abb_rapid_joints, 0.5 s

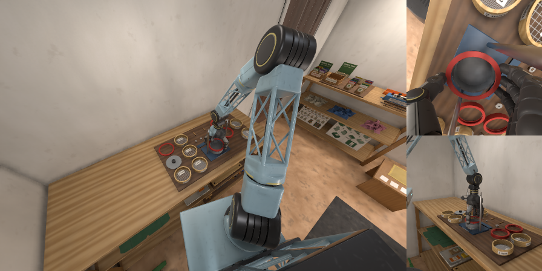R joints 30 36 24 122 -31 28 -27, 595 -100 88, 0 0 -100, 72 69 0, 116, tips 0 -73 176, 30 60 178, 0 66 178, -30 59 178. Torso joints 514. Head -17 48. Camera 15 180 884, 64 -20 -74, -29 -96 0
MoveAbsJ [30.5,36.2,23.9,121.6,-30.7,28.1,-26.9], vmax, fine, tool0;
g_MoveTo 115.6;
Set_thumb [0.0,-72.6,175.7];
Set_index [30.3,60.3,177.7];
Set_middle [0.0,66.4,177.8];
Set_ring [-30.3,59.4,177.7];
Set_torso [514.4];
Set_head [-17.0,48.0];

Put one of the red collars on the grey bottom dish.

MoveAbsJ [29.0,37.8,22.2,121.5,-31.8,26.3,-25.7], vmax, fine, tool0;
g_MoveTo 101.2;
Set_thumb [0.0,-59.5,176.9];
Set_index [30.3,54.8,178.2];
Set_middle [0.0,57.0,178.2];
Set_ring [-30.3,53.2,177.8];
